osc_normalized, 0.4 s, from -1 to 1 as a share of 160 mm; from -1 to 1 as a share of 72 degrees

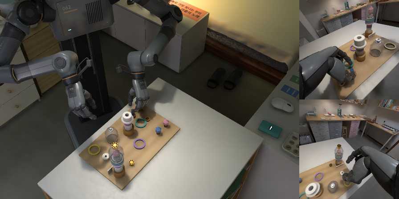R 537 -133 261, 15 39 -91, 88 -48 -7, 21, tips 17 21 124, 26 72 125, 6 44 75, -13 40 67. L 446 73 80, -1 -39 -92, -98 -15 8, 15, tips 17 -25 123, 25 -68 125, 6 -44 75, -13 -40 67. Camera 1372 -288 1279, -59 28 -76, 45 89 -1

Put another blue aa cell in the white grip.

[0.000, 0.000, 0.000, 0.000, 0.000, 0.000, 0.57, 0.000, 0.000, 0.000, 0.000, 0.000, 0.000, 0.000, 0.000, 0.000, 0.000, 0.000, 0.000, 0.009, 0.013, -0.106, 0.000, -0.007, -0.007, 0.81, 0.000, -0.029, -0.004, 0.001, 0.030, -0.003, 0.000, 0.001, -0.007, 0.000, 0.000, -0.007]
